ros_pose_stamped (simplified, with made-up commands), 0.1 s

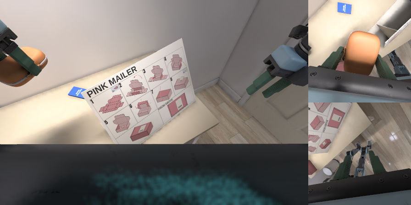R 366 -290 1088, -1 27 -96, 1 -96 -27, 45. L 382 315 1168, 12 -4 -99, -34 -94 0, 77. Base. Head 0 56. Camera 110 0 1412, 56 0 -83, 0 -100 0
right_pose: {position: {x: 0.3657, y: -0.2901, z: 1.0879}, orientation: {x: -0.991, y: -0.004, z: 0.003, w: 0.135}}
right_gripper: {position: 0.0452}
left_pose: {position: {x: 0.3817, y: 0.3146, z: 1.1684}, orientation: {x: 0.983, y: -0.175, z: 0.063, w: 0.011}}
left_gripper: {position: 0.0769}
base: {forward: 0.0000, left: 0.0000, turn_left: 0.000}
head: {pan: -0.002, tilt: 0.976}

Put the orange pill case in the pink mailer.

right_pose: {position: {x: 0.3644, y: -0.2899, z: 1.0884}, orientation: {x: -0.991, y: -0.004, z: 0.002, w: 0.134}}
left_pose: {position: {x: 0.3803, y: 0.3148, z: 1.1691}, orientation: {x: 0.982, y: -0.175, z: 0.064, w: 0.012}}
left_gripper: {position: 0.0741}
base: {forward: -0.0157, left: 0.0099, turn_left: 0.100}
head: {pan: 0.001, tilt: 0.977}
